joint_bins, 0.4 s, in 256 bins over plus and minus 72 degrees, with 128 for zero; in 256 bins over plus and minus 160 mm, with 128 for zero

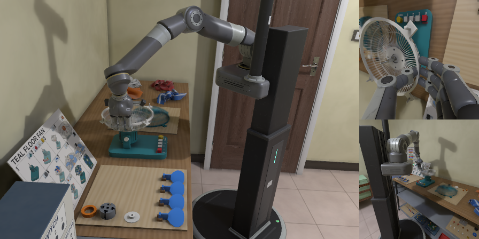R joints -71 65 15 61 -60 86 -66, 279 615 195, 28 -29 -92, -66 63 -40, 0, tips 0 -13 175, 30 7 177, 0 10 178, -30 7 177. Torso joints 909. Base. Camera -748 1331 805, 63 -65 -42, -70 -71 6

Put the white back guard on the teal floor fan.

128 129 128 127 128 127 129 0 128 128 128 128 128 128 128 128 128 128 128 128 128 128 128 128
